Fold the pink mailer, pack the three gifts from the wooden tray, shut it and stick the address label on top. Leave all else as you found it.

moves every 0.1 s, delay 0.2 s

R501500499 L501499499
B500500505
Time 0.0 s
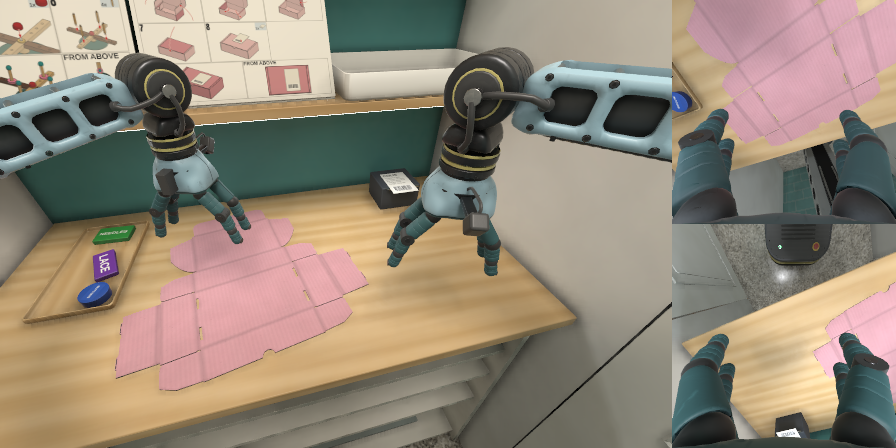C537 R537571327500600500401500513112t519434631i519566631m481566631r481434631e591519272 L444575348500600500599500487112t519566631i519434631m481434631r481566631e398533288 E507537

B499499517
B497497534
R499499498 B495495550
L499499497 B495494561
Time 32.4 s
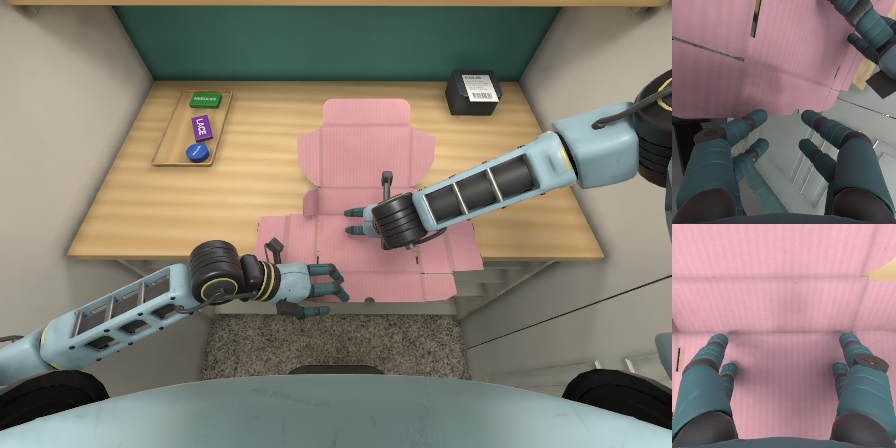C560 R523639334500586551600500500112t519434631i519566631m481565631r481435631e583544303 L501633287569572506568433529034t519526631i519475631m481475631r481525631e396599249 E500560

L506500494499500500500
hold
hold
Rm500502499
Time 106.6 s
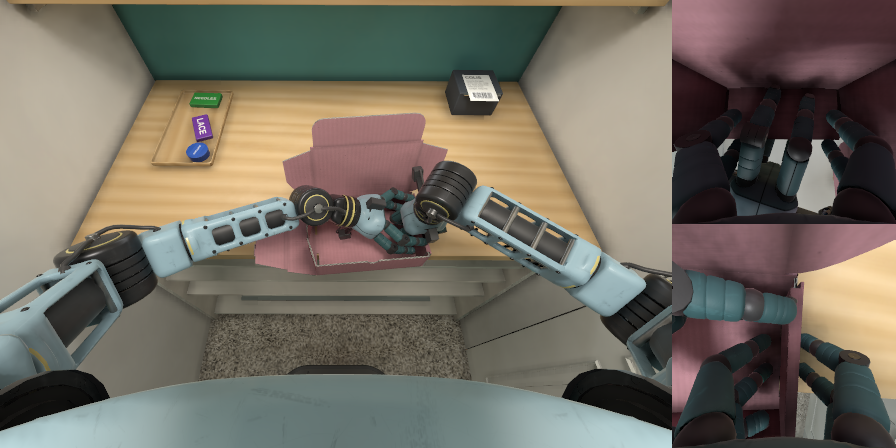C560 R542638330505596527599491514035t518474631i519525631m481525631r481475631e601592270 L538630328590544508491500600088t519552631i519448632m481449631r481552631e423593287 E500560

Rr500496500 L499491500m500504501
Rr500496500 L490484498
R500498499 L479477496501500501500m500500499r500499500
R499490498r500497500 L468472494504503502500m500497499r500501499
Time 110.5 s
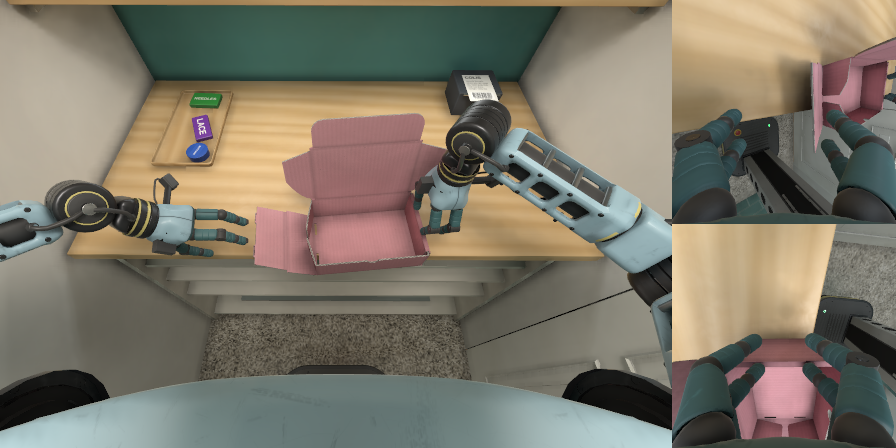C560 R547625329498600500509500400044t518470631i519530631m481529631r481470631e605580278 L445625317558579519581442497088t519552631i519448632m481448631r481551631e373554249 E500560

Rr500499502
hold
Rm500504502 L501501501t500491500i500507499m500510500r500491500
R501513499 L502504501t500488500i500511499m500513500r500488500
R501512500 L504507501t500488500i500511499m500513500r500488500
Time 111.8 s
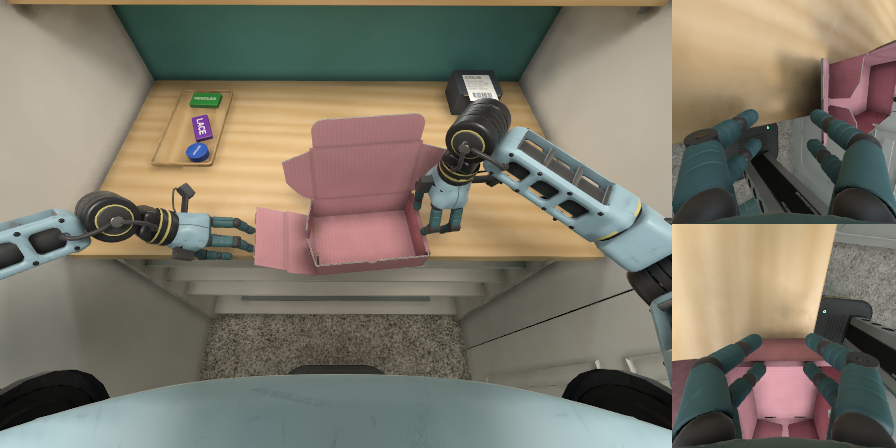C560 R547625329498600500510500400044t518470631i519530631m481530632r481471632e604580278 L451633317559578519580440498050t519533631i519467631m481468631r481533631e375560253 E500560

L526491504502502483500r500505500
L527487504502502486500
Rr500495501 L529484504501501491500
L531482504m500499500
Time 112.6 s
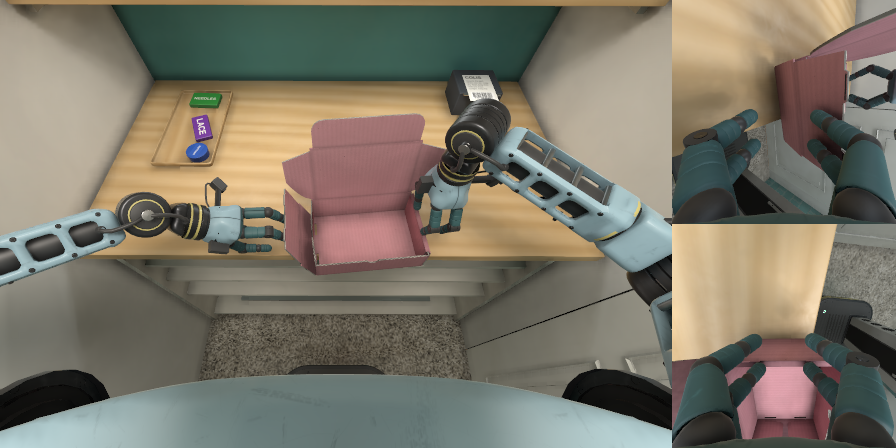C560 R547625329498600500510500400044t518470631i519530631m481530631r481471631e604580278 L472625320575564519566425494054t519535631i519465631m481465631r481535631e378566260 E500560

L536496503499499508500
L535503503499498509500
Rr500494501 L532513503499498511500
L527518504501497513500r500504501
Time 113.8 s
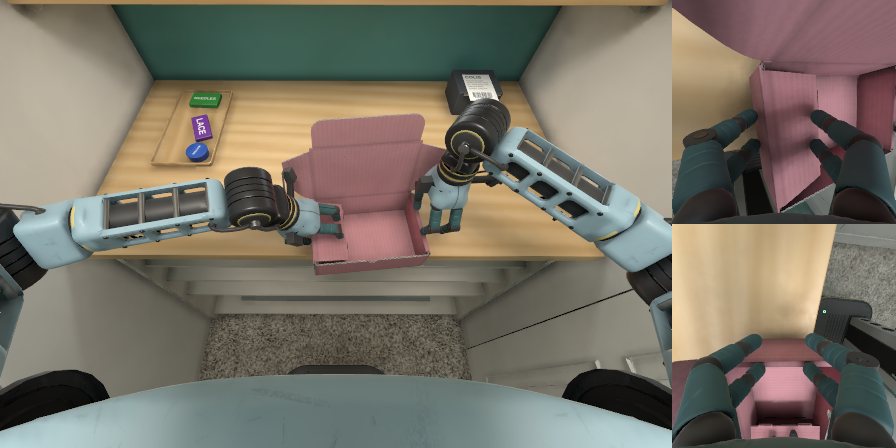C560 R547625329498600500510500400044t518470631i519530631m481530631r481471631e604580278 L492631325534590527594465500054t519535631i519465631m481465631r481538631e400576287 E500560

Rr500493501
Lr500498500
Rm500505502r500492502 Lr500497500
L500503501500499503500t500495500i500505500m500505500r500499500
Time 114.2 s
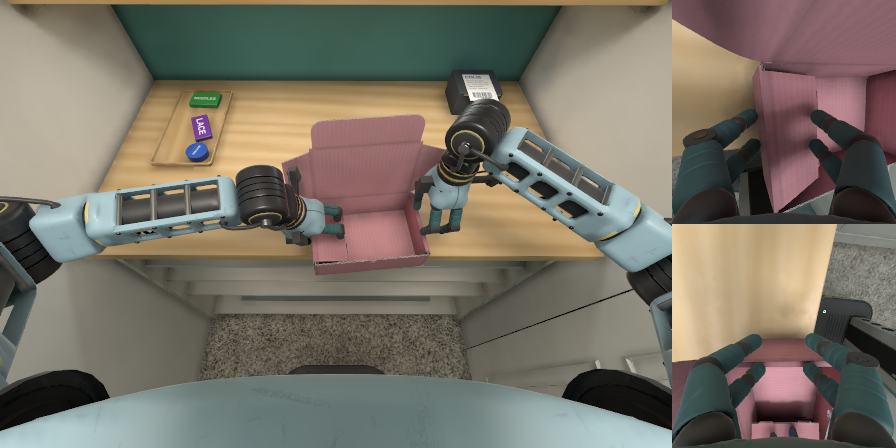C560 R547625329498600500510500400044t518470631i519530631m481530631r481471630e604580278 L492631325532591527594466501054t519535631i519465631m481465631r481537631e401576288 E500560

L499507502499498510500r500501500
L499510502499496516500t500495500i500505500m500505500r500501500
Rm500506502r500492502 L499510503499495518500t500495500i500505500m500505500
L499508502499496516500t500495500i500505500m500505500
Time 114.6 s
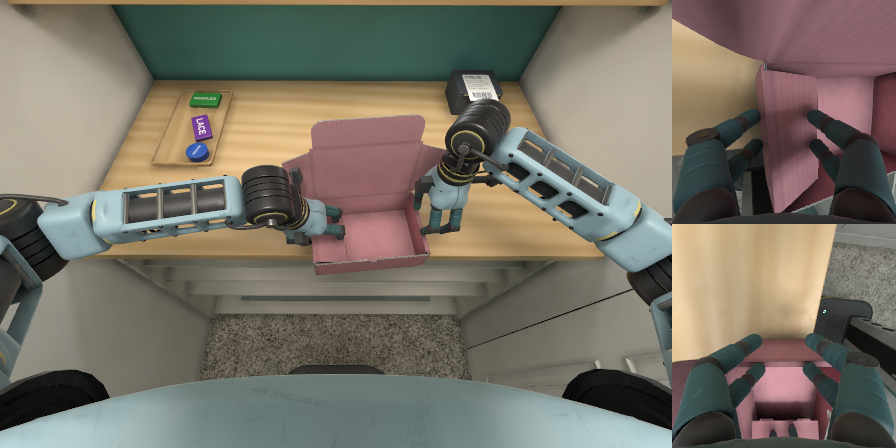C560 R547625329498600500510500400044t518470631i519530631m481529631r481470631e604580278 L491633325520594527597478504044t519530631i519469631m481470631r481539631e405576290 E500560

L497505501499497510500t500495500i500505500m500505500
Rr500491502 L496503501499499505500t500501500i500505500m500505500
L495502501i500505500m500505500
L495501501i500505500m500505500
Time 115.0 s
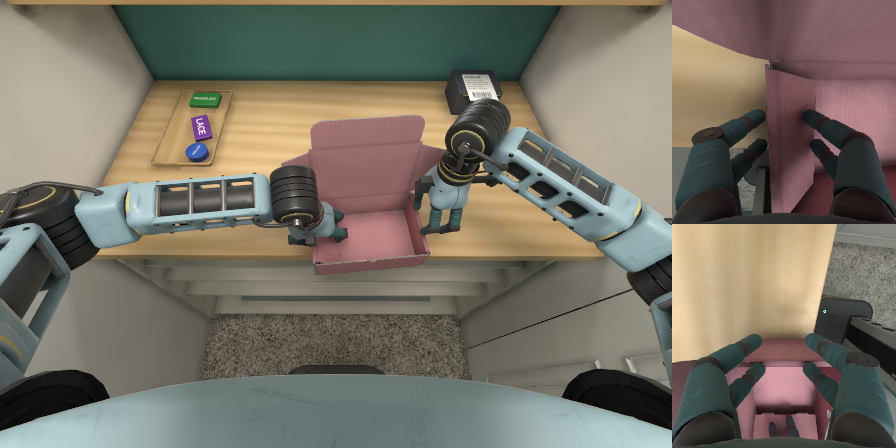C560 R547625329498600500510500400044t518470631i519530631m481530631r481471631e604580278 L490635325509596526599489507037t519529631i519475631m481475631r481539631e411576294 E500560

Li500505500m500505500
Rm500507502 L498501501500499501500t500499500i500505500m500505500r500499500
L499501501500498505500t500499500i500505500m500505500r500499500
L500501501499497508500i500505500m500505500
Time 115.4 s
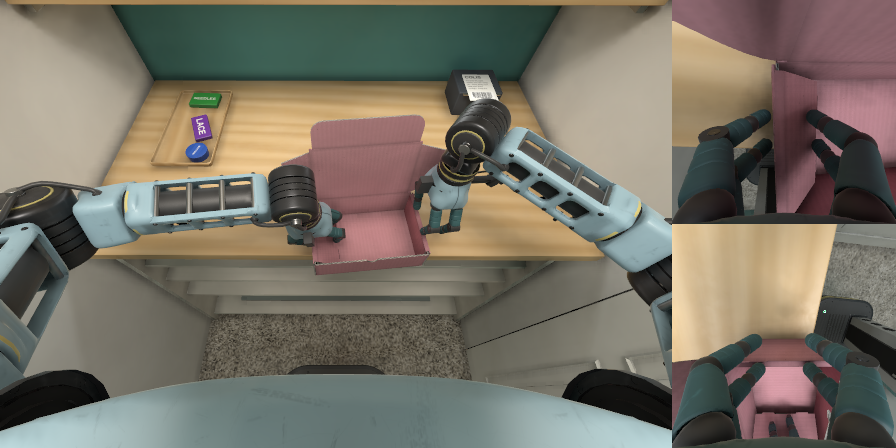C560 R547625329498600500510500400044t518470631i519530631m481530631r481471631e604580278 L489635325508596526599490507034t519531631i519480631m481480631r481540631e411576294 E500560

L501501501499497511500t500499500i500505500m500505500
Rr500490501 L502502502499497512500i500502500m500499500
L502503502499497512500t500494499i500508497m500508497r500490500
L502503502499497512500t500493499m500509497
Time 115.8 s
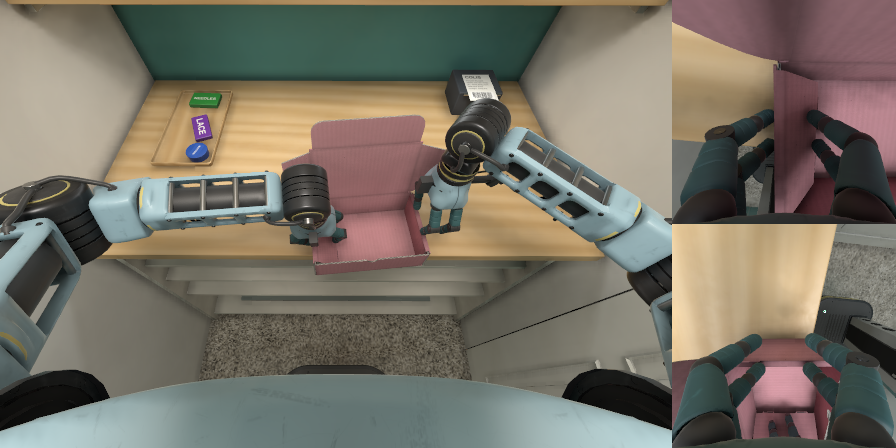C560 R547625329498600500510500400044t518470631i519530631m481529631r481470631e604580278 L489635325494597525599503511031t519531631i519484631m481483631r481540631e417576297 E500560

L502503501499497511500t500493499i500510496m500511496r500490499
L502502501499498506500t500494499i500510496m500511496r500492499
Rm500508501 L501500501500501496500t500494499i500511496m500511496r500493499
L499499500501504486500i500512495m500513495r500494499
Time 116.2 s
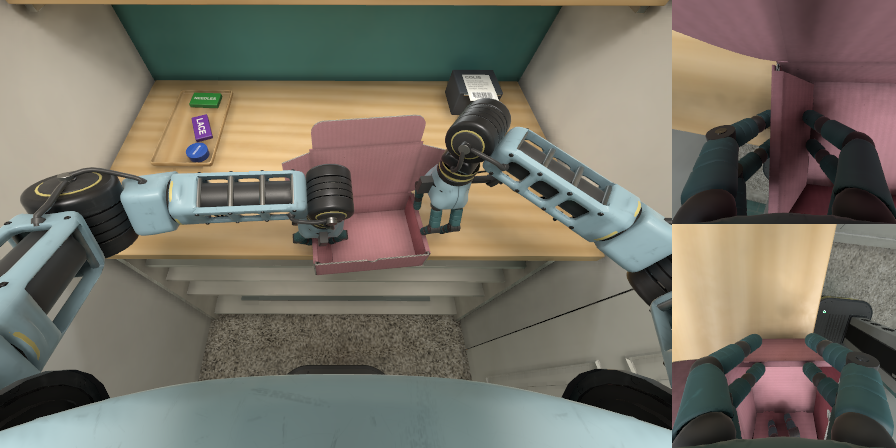C560 R547625329498600500510500400044t518470631i519530631m481529631r481470631e604580278 L489636326483596524598514513023t518525630i519487630m481487630r481531631e424575299 E500560

L498498499502505480500t500494499i500513495m500514495r500494499
L497498499502506478500t500494498i500514494m500514494r500494499
Rm500508502 L498498499502505480500t500493498m500513494r500493499
Rr500489502 L499499499501504485500t500493498i500512495m500513494r500493499
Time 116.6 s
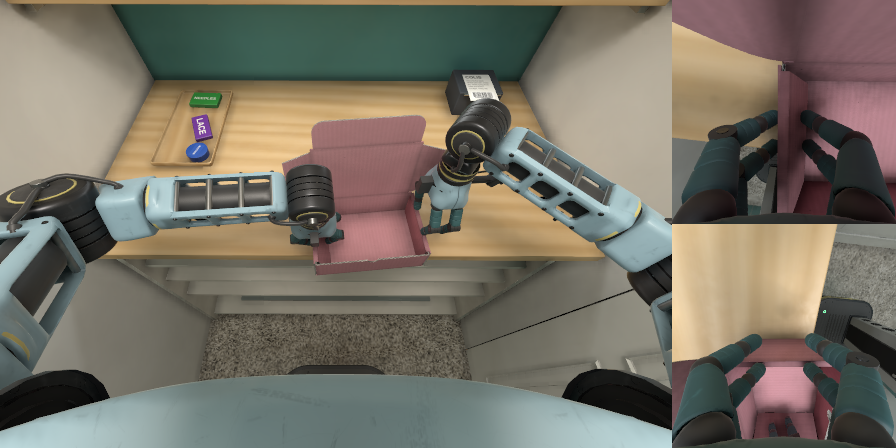C560 R547625329498600500510500400044t518470631i519530631m481530631r481471631e605580278 L488636325502597526600495509017t518523630i519490629m481490629r481528630e413576294 E500560

L501500500500501497500t500492498i500512495r500492498
Rr500488502 L503502500499498508500t500491497i500512494m500513494r500491498
L505502500499496516500i500512494m500513493r500489497
L506502500498495520500t500490497i500514493m500514493r500488497
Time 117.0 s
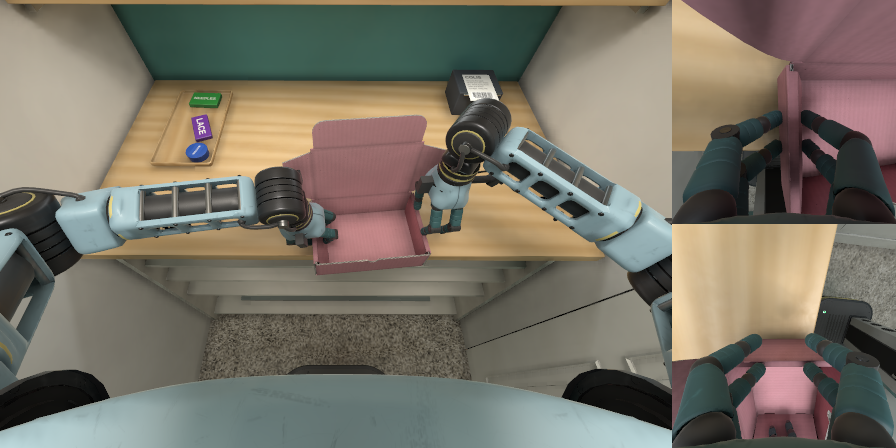C560 R547625329498600500510500400044t518470631i519530631m481530631r481471631e605580278 L487636325510596526599488507014t518523630i519492628m481492628r481527630e409576292 E500560

L505502501498494522500t500490497i500516492m500516492r500488497
L505503501498495520500t500489497i500518490m500518490r500487497
L503503501499496514500i500521488m500521488r500487497
Lt500490497i500523486m500523486r500487497
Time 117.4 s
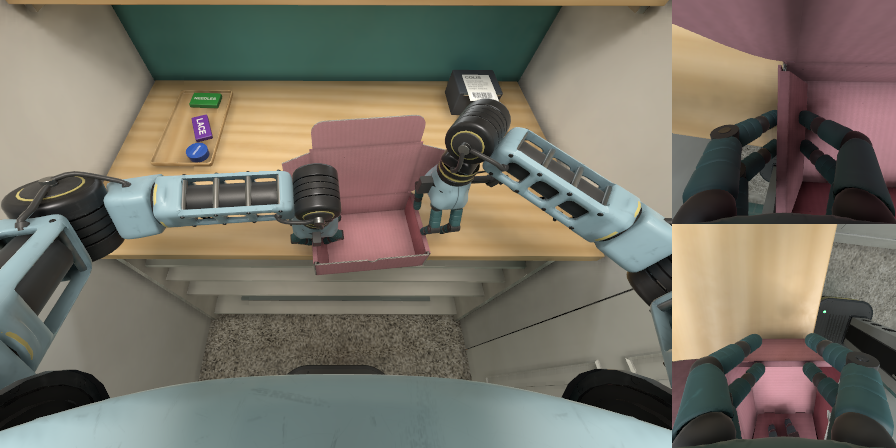C560 R547625329498600500510500400044t518470631i519530631m481529631r481470631e604580279 L488636326483596524598515513015t519520628i519489630m481489630r481524629e422575299 E500560

Rm500509502
Rr500489501 L500504500i500524485m500525485
hold
Rm500510502 L501504501500500501500t500488496i500528482m500529481r500483496
L503503501500500500500t500487496i500529481m500530480r500482495
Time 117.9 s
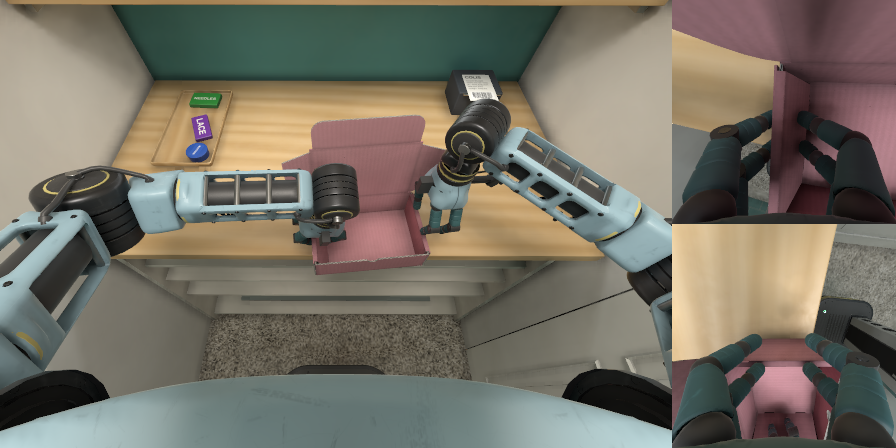C560 R547625329498600500510500400044t518470631i519530631m481529631r481470631e604580278 L488636326480595524597517514014t519520628i519489630m481489630r481523628e425575300 E500560

L504502501500501497500t500486496i500530480m500531479r500481495
L503501501500503491500t500486495i500531478m500532478r500480494
L501500501501504485500t500485495i500532478m500532477r500479494
L499499500502505480500
Rm500510501r500489501 L499498499502506479500
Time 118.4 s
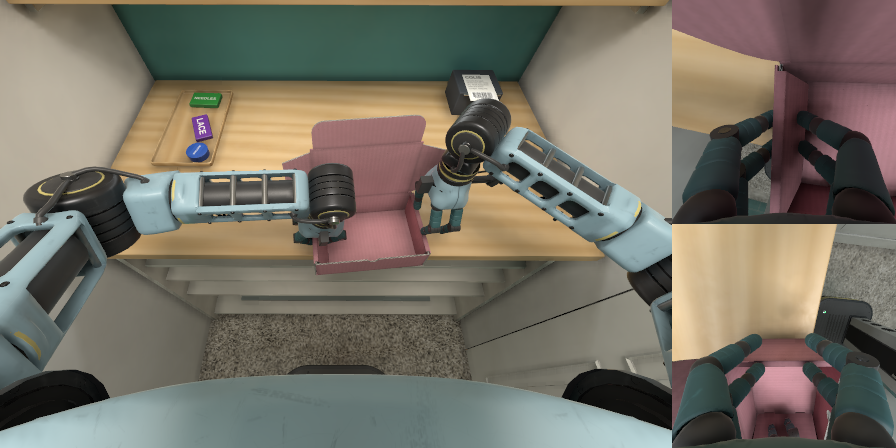C560 R547625329498600500510500400044t518470631i519530631m481530631r481470631e605580278 L488636326490596524599508512012t519519628i519491629m481490630r481522628e420575298 E500560

L500497498502506480500i500527481m500528480r500484494
L502499498501504485500i500522485m500523484r500489496
L503500499500501497500m500522485r500488495
Rm500508502r500490501 L505502499499498509500i500521486
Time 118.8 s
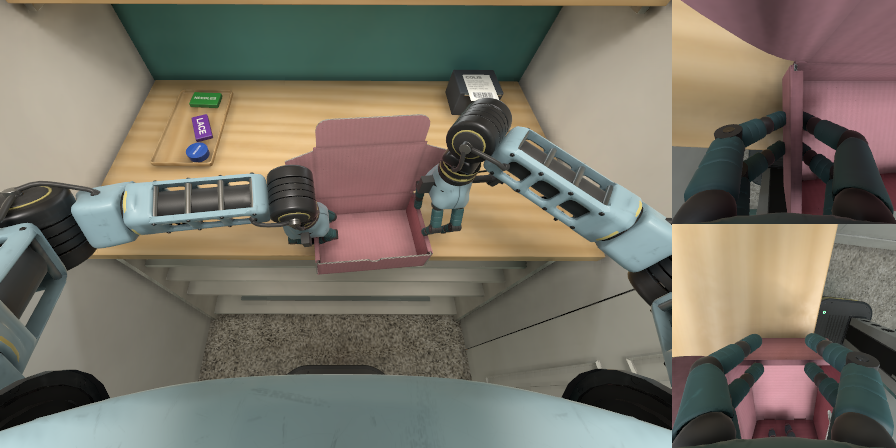C560 R548625329498600500510500401044t518470631i519530631m481531631r481469631e605580278 L487635325513595527599485506003t519517628i519497626m481497626r481517628e407576291 E500560

Rr500491501 L506502500499496517500m500521486r500486494
Rm500508502 L507502500498494520500
L507501500498494521500
Rm500508502 L507501500498495519500
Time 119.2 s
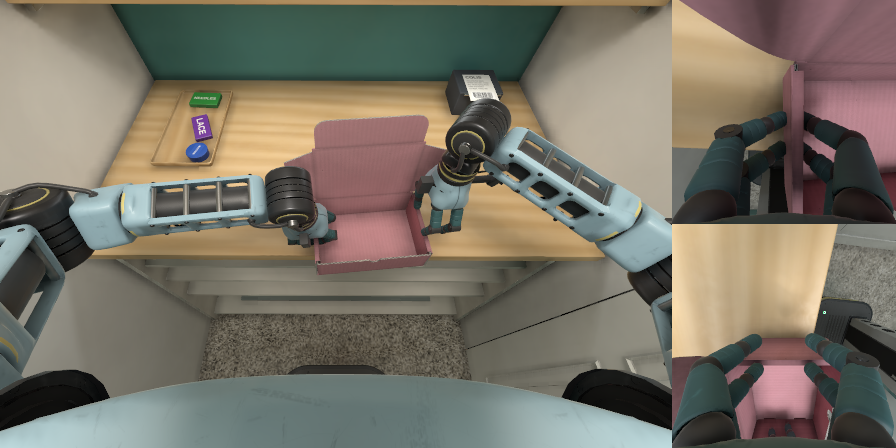C560 R547625329499600500510500401044t518470631i519530631m481531631r481468631e605580278 L487636325500597526600497509003t519516628i519497626m481497626r481517628e415576295 E500560

Rr500493502 L506501500499497513500
Rm500508502
Li500523484m500523484
hold
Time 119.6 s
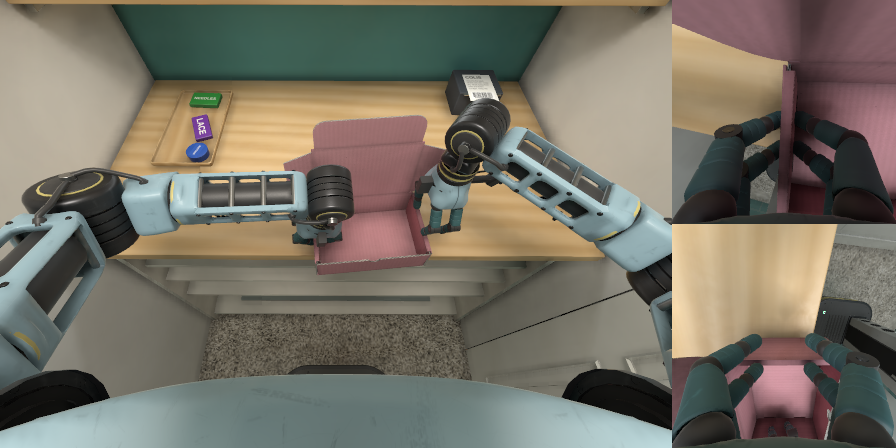C560 R547625329498600500510500401044t518470631i519530631m481531631r481468631e604580278 L487636325479595524597518514004t519516627i519496627m481496627r481516627e425575299 E500560

Rr500494501
R501507499t500491500i500509500m500517500r500484500 Lt500493498i500518488m500518488r500493498
R502499499t500479500i500521500m500532498r500469498 Lt500497499i500513492m500513492r500500501
R500489499500500500500i500520500m500536496r500465496 Lt500501501i500508495m500509495r500505502
R494475499499500505500m500527496r500471495 Lt500502501i500505497m500505497r500507502
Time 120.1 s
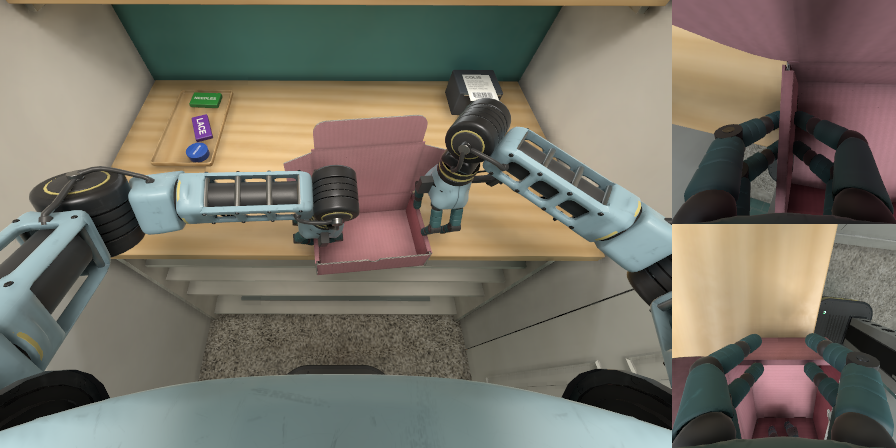C560 R547625329499600500510500401053t518464631i519534631m481534631r481465631e605580278 L488636325479595524597518514004t519516627i519495628m481495627r481516627e425575299 E500560

R484467498499500513500m500501500r500497499 Lt500503502i500502499m500502499r500507502
R472472496498500522500m500490502r500509502 Li500501500m500499501r500505501
R463482495497500529500m500488502r500512502 Lt500495500i500505500m500504501r500496499
R459488495496500534500r500508501 Lt500497501i500500502m500501502r500499500
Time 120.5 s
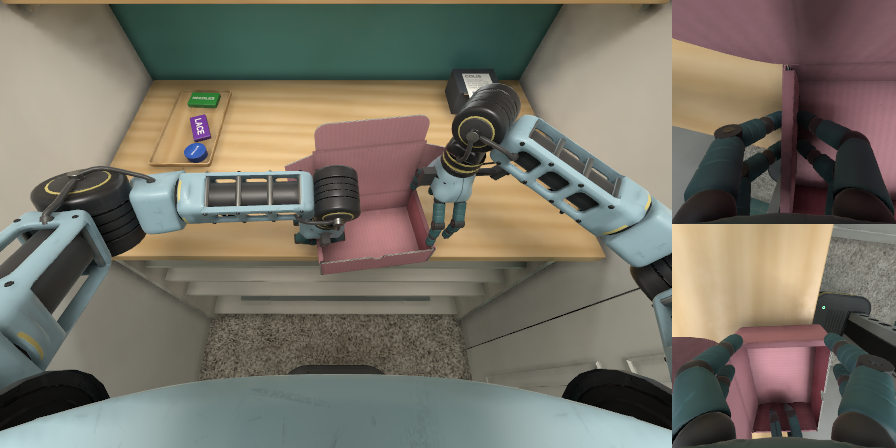C560 R543616328489599499510500400086t518449631i519551631m481562630r481438629e604579277 L488636325479595524597518514008t519520629i519496627m481497626r481524630e425575298 E500560

R458492496496500536500 Lt500499500i500498502m500500501r500502500
R459498496496500536500m500498500r500502501 L499501499500500498500t500499500i500499501r500502500
R459504496497500536500 L498501499500501496500t500496499i500503500m500504499r500499500
R459512496497500536500 L498501499500501494500t500498500i500503500m500502500r500500501
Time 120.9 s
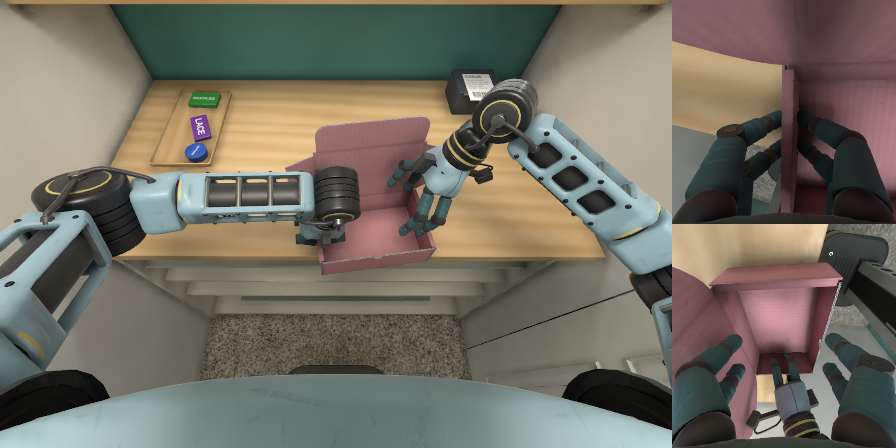C560 R526612326446584494510499401086t518449631i519551631m481552631r481447631e604584273 L488636325479595524597518514008t519520630i519495629m481497628r481524630e424575298 E500560

R460518496497501534500 L498501499501502494500
R460523496498501528500 L498501499501501494500t500498500i500503499m500503499r500499500
R461524496498501521500 L499501499500501495500t500496499i500504498m500504498r500498499
R467521496 Li500505498m500504498r500497499
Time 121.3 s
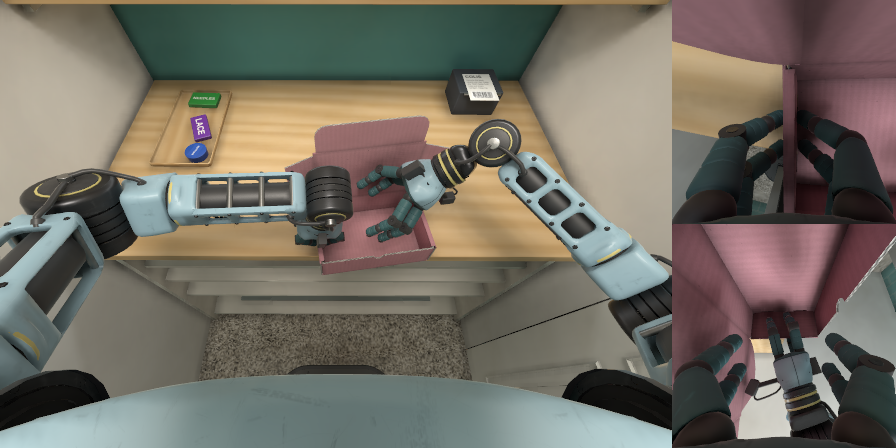C560 R513615325420559491511499401086t518449631i519551631m481552631r481448631e599594267 L488636325485596524599512512007t519519630i519496630m481498629r481524631e420576297 E500560

R476516496 Lt500495499i500505498m500505498r500496499
R487509497 Lm500505497
hold
hold
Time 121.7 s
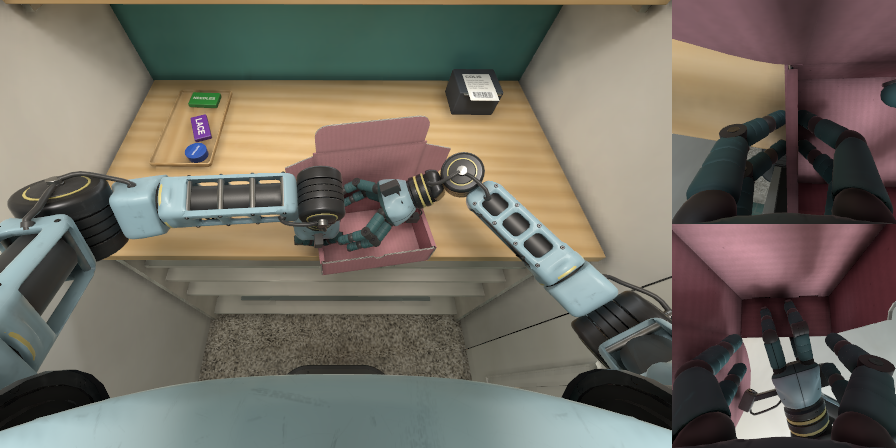C560 R503622324412547490511499401086t518449631i519551631m481552631r481448631e593599266 L488637324489596524599508512006t519519630i519497629m481499628r481522630e419576296 E500560

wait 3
R499499499
R499498497
R498498497
hold
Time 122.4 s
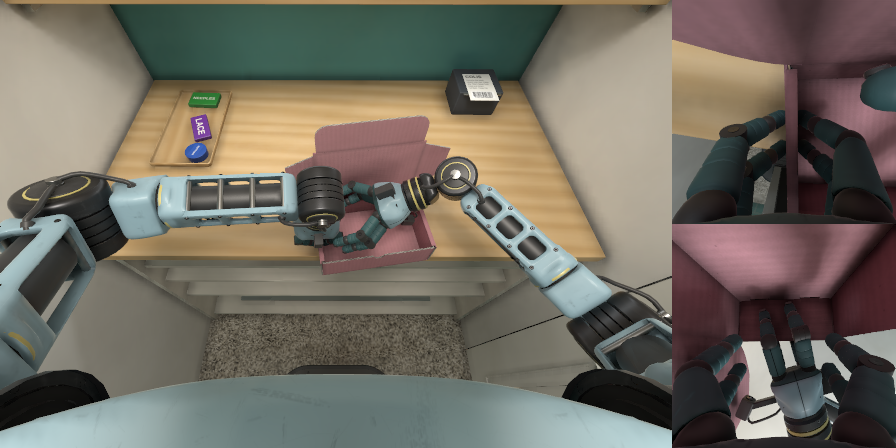C560 R502623324412547491510499401086t518449631i519551631m481552631r481448631e593600266 L488637324489596524599508512006t519519630i519497629m481499628r481522630e419576297 E500560

Lt500496499m500506497
hold
hold
B501501498
B505507488
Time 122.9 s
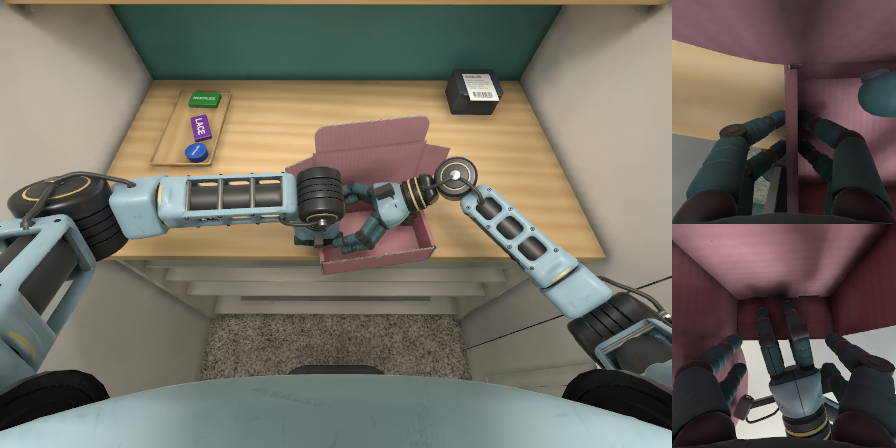C560 R502622324412547491510499401086t518449631i519551631m481552631r481448631e593600266 L488637324489596524599508512006t519519630i519497629m481499628r481522630e419576297 E500560

Lt500497499i500504498m500504498r500499500 B511517472
R498500501500500500500 Lm500503499r500499500 B518527456
R496501501 Lt500498500i500503499m500501500r500501500 B524535444
Lt500497500i500504498m500503499r500499500 B527539436
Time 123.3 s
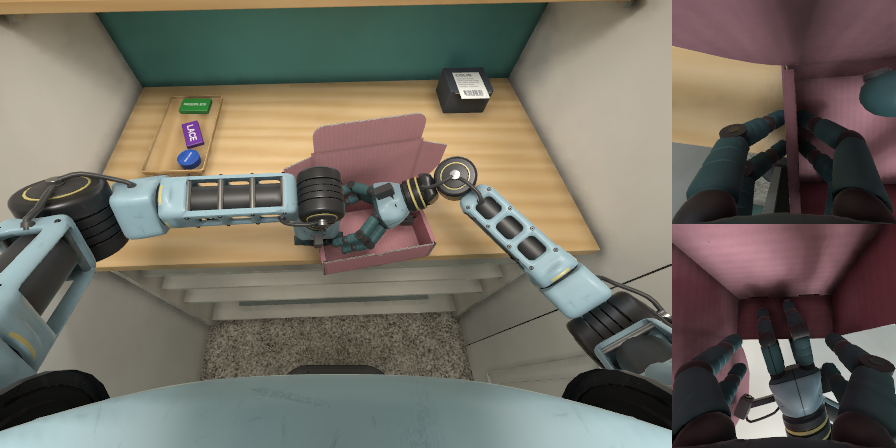C560 R501622324412547491510500401086t518449631i519551631m481552631r481448631e591600267 L487637325489596524599509512006t519519630i519497630m481499628r481523630e418576297 E500560

Li500505498m500504498r500497500 B528540433
Lt500496499i500506497m500505497r500496499 B527538435
B524534443
B519527455
